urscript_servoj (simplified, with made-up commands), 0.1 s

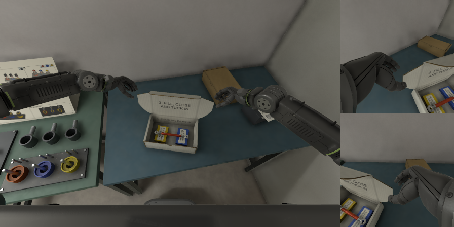R joints 27 59 -42 108 59 -42 59, 520 -202 204, 1 62 -78, 99 -12 -8, 37, tips 13 15 105, 18 64 105, 3 64 105, -11 64 103, -23 67 92. L joints 79 53 -104 90 102 -22 32, 570 161 206, -14 -60 -79, -99 13 8, 38, tips 13 -14 105, 17 -65 105, 4 -64 105, -10 -65 102, -23 -67 92. Torso joints 846. Base. Head 0 56. Camera 124 0 704, 56 0 -83, 0 -100 0
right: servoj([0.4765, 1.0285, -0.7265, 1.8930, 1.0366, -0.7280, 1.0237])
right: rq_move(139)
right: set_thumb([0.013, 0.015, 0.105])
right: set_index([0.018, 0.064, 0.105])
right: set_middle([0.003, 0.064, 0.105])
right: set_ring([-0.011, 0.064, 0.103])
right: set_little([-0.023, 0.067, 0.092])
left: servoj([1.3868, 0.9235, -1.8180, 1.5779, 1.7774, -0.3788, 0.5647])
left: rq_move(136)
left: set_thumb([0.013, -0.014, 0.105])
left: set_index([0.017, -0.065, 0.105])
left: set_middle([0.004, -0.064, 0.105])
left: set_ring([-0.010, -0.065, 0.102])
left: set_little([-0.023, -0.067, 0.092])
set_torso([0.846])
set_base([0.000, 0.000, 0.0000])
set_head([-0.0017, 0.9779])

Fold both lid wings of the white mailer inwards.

right: servoj([0.4489, 0.9329, -0.7526, 1.8567, 0.9019, -0.7273, 1.0892])
right: rq_move(172)
right: set_thumb([0.013, 0.021, 0.105])
right: set_index([0.018, 0.059, 0.105])
right: set_middle([0.003, 0.059, 0.105])
right: set_ring([-0.011, 0.058, 0.103])
right: set_little([-0.023, 0.064, 0.092])
left: servoj([1.3547, 0.8515, -1.8690, 1.5535, 1.6787, -0.3037, 0.6758])
left: rq_move(164)
left: set_thumb([0.013, -0.019, 0.105])
left: set_index([0.017, -0.061, 0.105])
left: set_middle([0.004, -0.060, 0.105])
left: set_ring([-0.010, -0.060, 0.102])
left: set_little([-0.023, -0.063, 0.092])
